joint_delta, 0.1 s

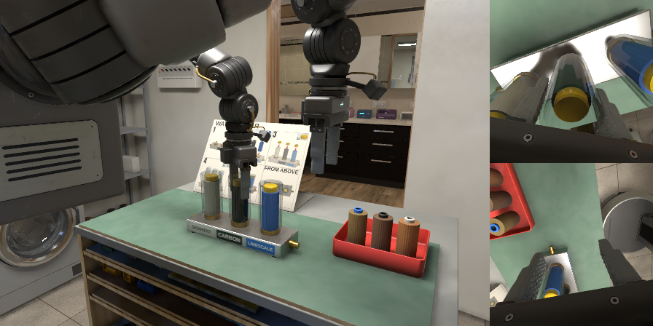R joints 121 36 -117 116 -71 18 67, 478 -260 261, 1 1 -100, -98 -19 -1, 68. L joints 108 -7 -127 87 -52 19 -17, 518 2 139, 0 0 -100, -38 -93 0, 57. Torso joints 804. Base. Camera -55 -561 402, 71 67 -23, 69 -73 -1

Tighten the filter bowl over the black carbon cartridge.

R501501500501500500500500 L506495491502511505222490 B500500500
